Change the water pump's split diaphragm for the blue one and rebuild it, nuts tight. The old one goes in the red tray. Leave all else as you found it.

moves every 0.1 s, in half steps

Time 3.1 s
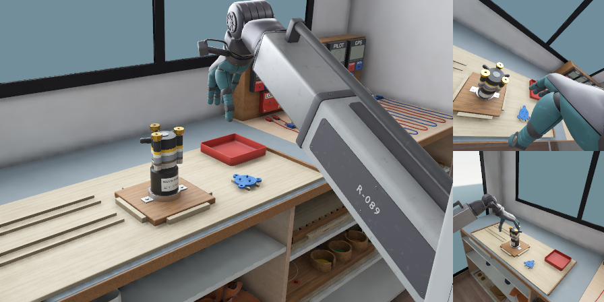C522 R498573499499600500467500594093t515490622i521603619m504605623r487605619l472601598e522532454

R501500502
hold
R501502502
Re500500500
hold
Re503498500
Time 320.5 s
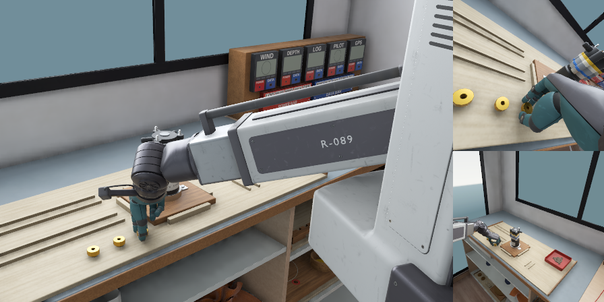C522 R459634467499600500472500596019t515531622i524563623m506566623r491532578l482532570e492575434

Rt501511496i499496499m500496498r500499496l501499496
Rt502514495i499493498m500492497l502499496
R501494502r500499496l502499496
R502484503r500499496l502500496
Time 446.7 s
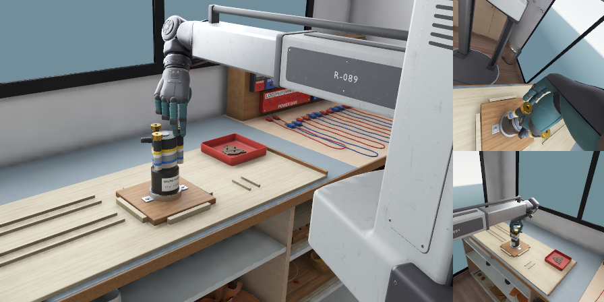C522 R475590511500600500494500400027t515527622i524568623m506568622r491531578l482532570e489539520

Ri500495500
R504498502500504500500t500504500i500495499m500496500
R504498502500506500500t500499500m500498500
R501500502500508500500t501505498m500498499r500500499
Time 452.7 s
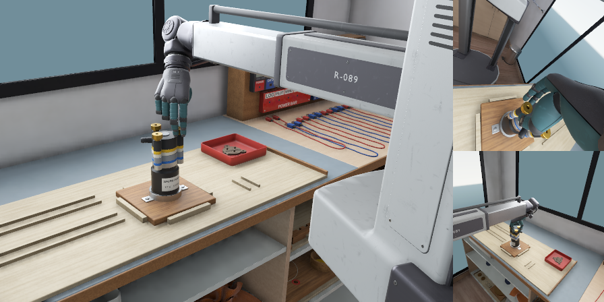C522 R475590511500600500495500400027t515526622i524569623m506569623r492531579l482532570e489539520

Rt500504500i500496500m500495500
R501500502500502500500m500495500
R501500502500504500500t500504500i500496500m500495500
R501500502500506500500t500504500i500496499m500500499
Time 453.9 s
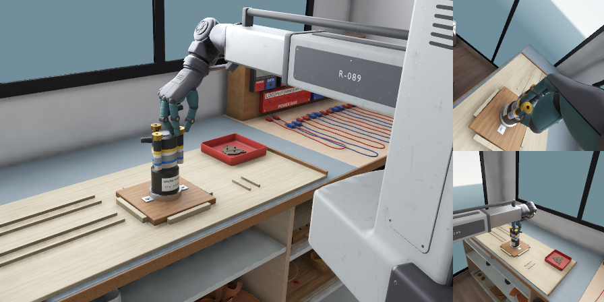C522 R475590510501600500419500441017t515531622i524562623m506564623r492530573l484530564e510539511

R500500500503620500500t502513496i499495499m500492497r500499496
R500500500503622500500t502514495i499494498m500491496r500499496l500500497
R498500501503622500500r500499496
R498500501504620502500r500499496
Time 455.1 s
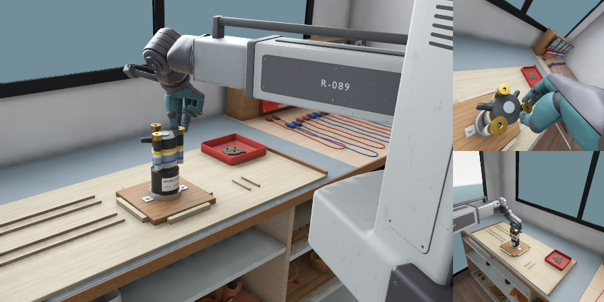C522 R475591511499600499538501592016t515531622i524562623m506564623r492528564l483531557e489539470

R501496504500620497500
R501496504500622497500
R502496503499620498500
R502496503499582498500
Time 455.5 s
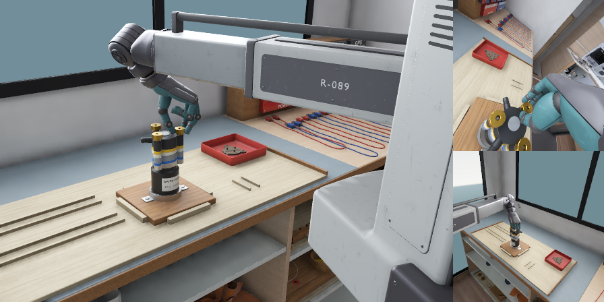C522 R475591511499600501595501530016t514531621i524562623m506564623r492528564l483531557e471539485

R502496503498536497500
R501496502499508498500
Rt503512496i499496499m500492497r500501498l501500500
Rt502508498i499498500m500494498
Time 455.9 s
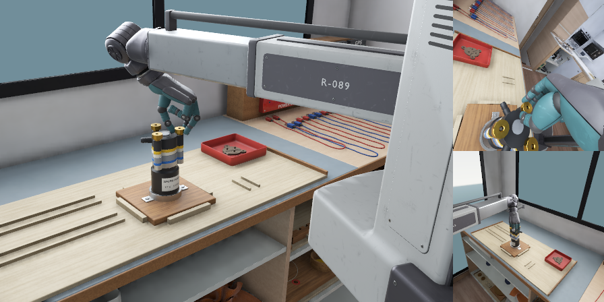C522 R475591511500600500599500515016t514531621i524562623m506564623r492528564l483531557e468540489

R501496502500496500500t501503499i500499500m500498499r500500499
R501496502500488500500t499500500i500499500m500500499r500499501l500500501
R501496502500452500500t500499500i500500499m500501500
R500498503498410501500i500501500
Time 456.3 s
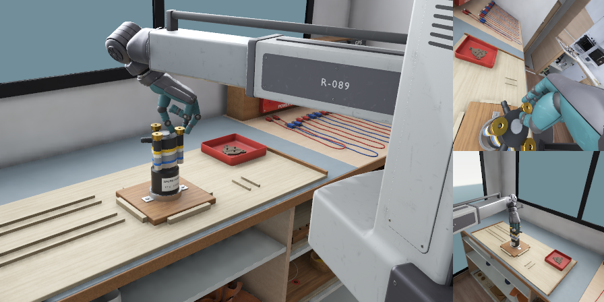C522 R475590511500600500595500530019t514530622i524562623m505566623r493528565l483531557e470539486

R500500500499386498500t500499500i500502500m500501500
R502500499500378500500t500498500i500503500m500502500
R502500499500376500500t499496500i500503500m500503500
R502500499500376500500
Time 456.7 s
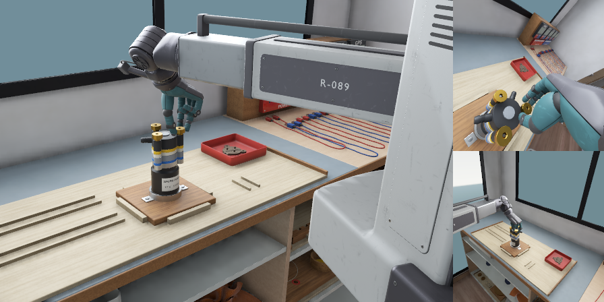C522 R474590511500600499540501592023t515528622i524565623m505568624r493528565l483531557e487539471

R502502499500376500500t500499500i500502500r499501505l500499504
R503502498500376503500i500502500r499501506l500500504
R504500499500380503500i500502500m501500499r499500506l500501509
R504500502500386503500i500502500r499502506l500501505
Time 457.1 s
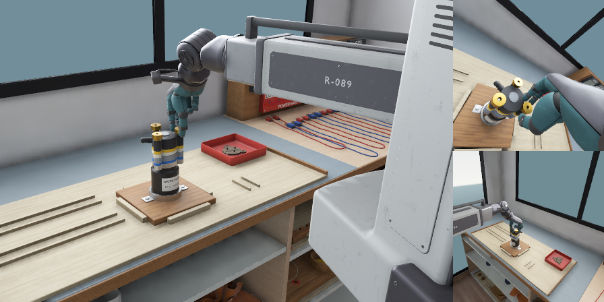C522 R475590510501600499454501589026t514526622i524567623m506569623r492529571l483531562e509539472

R504500502500386503500r500502505l500500506
R504500502497384502500r500502505l500500505
R504500502497382502500r500501503
R501500502497378502500r500501502l500501504
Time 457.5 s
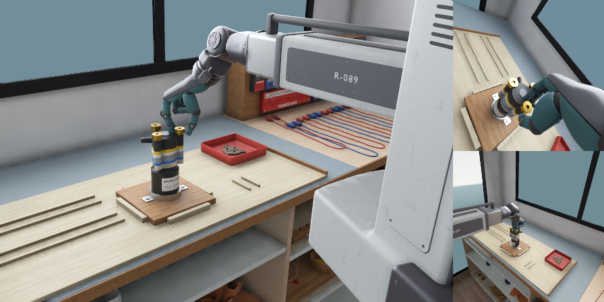C522 R475590510501600500403501526026t514527622i523567623m506569623r491531577l482531568e518539488

R502500503497376502500l500501502
R504498505497378502500
R504498505497378500500
R504498505497378500500
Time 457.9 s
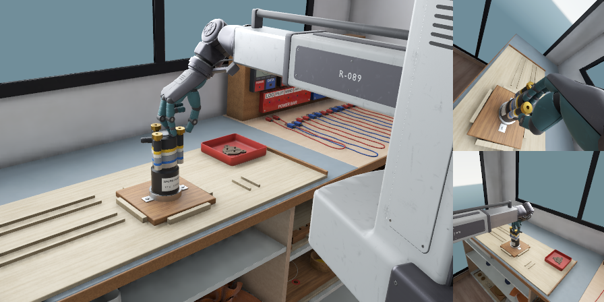C522 R475590510500600501419501441027t514527622i524569623m506569623r492531578l482532570e510539510

R504500505496378498500
R501500504498378497500
R500498503498404497500
R501498502498452497500
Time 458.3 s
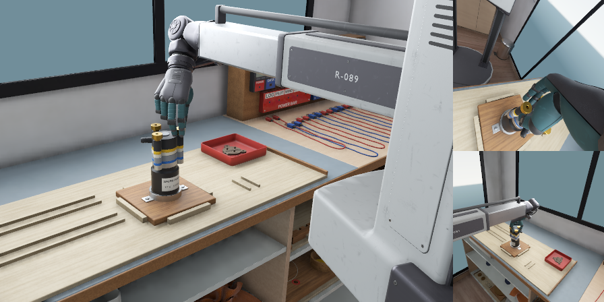C522 R475590511499600501488501401027t514527622i524569623m506569623r492531578l482532570e491539520

hold
hold
hold
Rt501504500i500497500m500497500
Rt501505500i500496500m500496500
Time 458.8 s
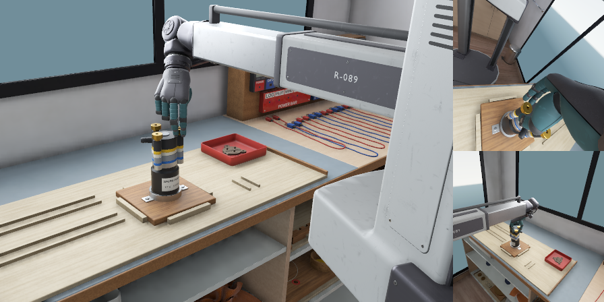C522 R475590511500600500494500400026t515527622i524568623m506568623r492531578l482532570e490539520

R502500503500502500500i500496500m500496500
R502498503500504500500t500499500i500495500m500496500
R501498502500506500500t500502499i500499500m500499500
R501500502500506500500t501507497i499498499m500496498r500499498l500500499
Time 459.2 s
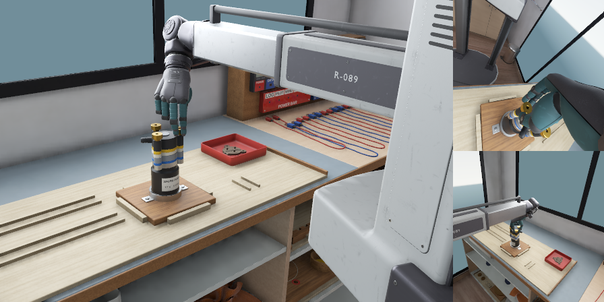C522 R475590511500600500491500400020t515529622i524564623m507566623r492531578l482532570e490539520

R501500502498510501500t501513496i499496498m499494497r500499496l501499496
R503500500498522501500t501510497i499496499m499495498l502499496
R503500500500558500500r500499496l502500496
R502500499503596500500r500499496l502500496
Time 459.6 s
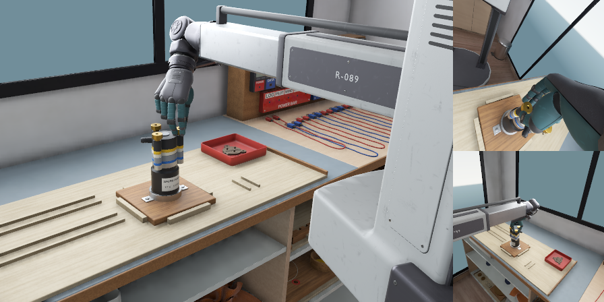C522 R476590511500600500470500405017t515532621i524563623m506565622r492530575l483531566e496539520

R502500499503616500500i499496499m500495498r500499496l501499496
R500500500501622502500t501510497m500494498r500499496l501499496
R500500500501622502500t501512497i499495499m500493498r500499496l500499496
R500500500501622502500t501513496r500499496
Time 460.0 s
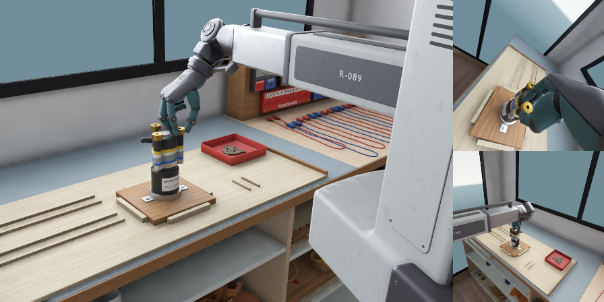C522 R475590510501600500408501460017t515532621i523563622m506565622r492529570l484530560e514539506

R498500501504620502500i499494499m500493498r500499496l500500498
R498500501504620502500m500492497r500499496
R498500504503618500500r500500496l500501499
R498500504503616500500
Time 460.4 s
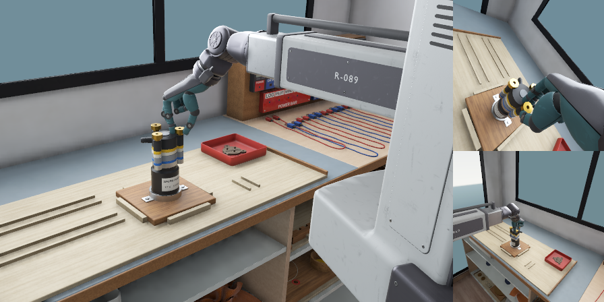C522 R475590510501600498411501545016t515532621i523562623m506565623r492528566l483530558e518539484

R498500504504616499500
R499500506504616499500
R499498506503618500500r500500497l501500500
R501498504503620500500
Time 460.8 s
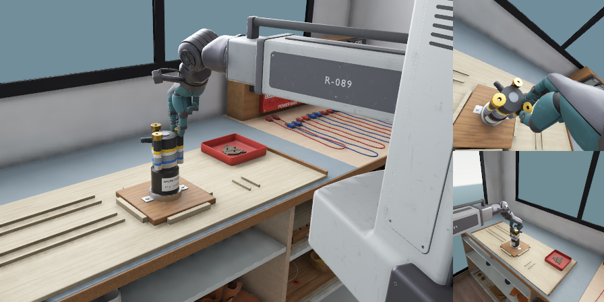C522 R474590510499600499474501596016t515532622i523562623m506564622r492528565l483531557e505539470

R502498506503620498500
R502498506502620496500
R502496506500622497500
R504496505499622498500
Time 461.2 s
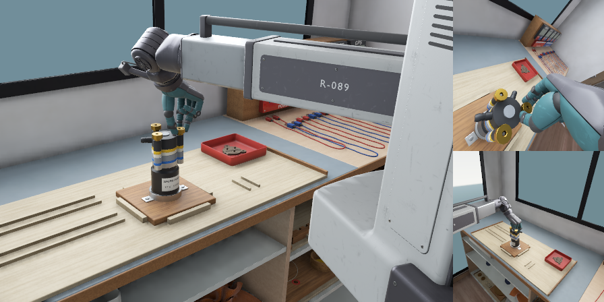C522 R474591511499600500557501582016t515532622i523562623m506564622r492528564l483531556e483539473

R504496505499622498500
R505496504499620498500
R504496502498582497500
R501496502498536497500
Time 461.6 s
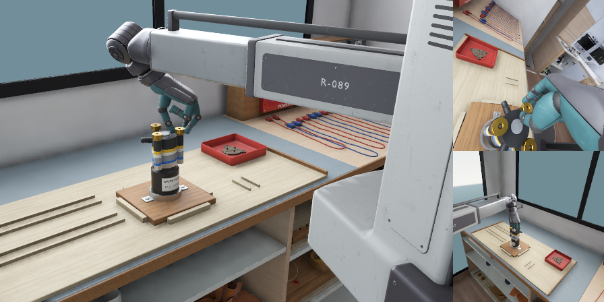C522 R475591511499600501598501519016t514532622i523561623m506564623r492528564l483531556e469539488

R503496500
Rt501510497i500498499m500495498
Rt501508498m500496499
R501496502499496498500t500503499i500499500m500498500r500500499
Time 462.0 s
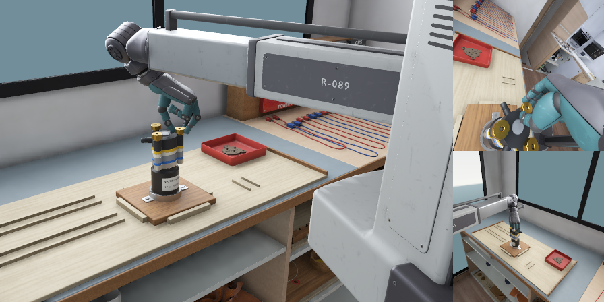C522 R475590511500600500599500515017t514531622i524562622m506565623r492528564l483531556e468539489

R501498502499488498500t500500499i499500500m499500500r500500501l501500500
R501498502498452501500t500500499m500501500r499500500l499500500
R500500500498410501500t500499500i500501500r500500499l499500500
R500500497500384500500m500501499r500500499l500500501
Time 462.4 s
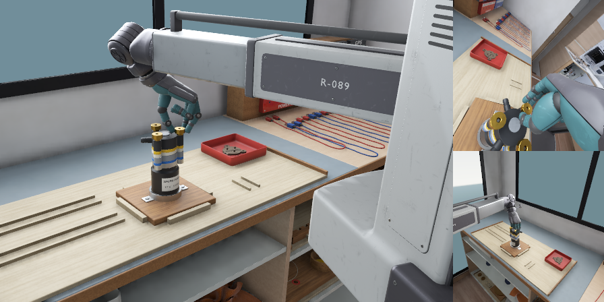C522 R475590512500600499588501547020t515529622i523563623m506566623r492528565l483531556e473539482

R500500497500378500500t499499500i500503500m500502499l501500500
R502500499500378500500t500498500i500503500m500503500
R501500502500376500500t500497500i500503500m500502500r500500501l500500502
R503500500500376500500t500498500l500500502
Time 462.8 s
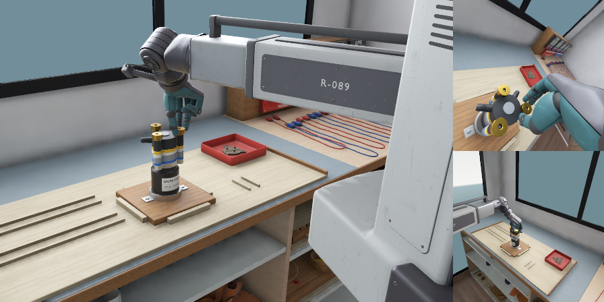C522 R474590511501600499519501598025t514527622i523566623m506569623r492528565l483531556e493539470

R502500499500376503500i500501500r500500503l500499504
R503500498500380503500t501500500i500502500r499500503l500501508
R503500500500384503500r499502507l500501506
R504500502500384503500r499501506l500501504
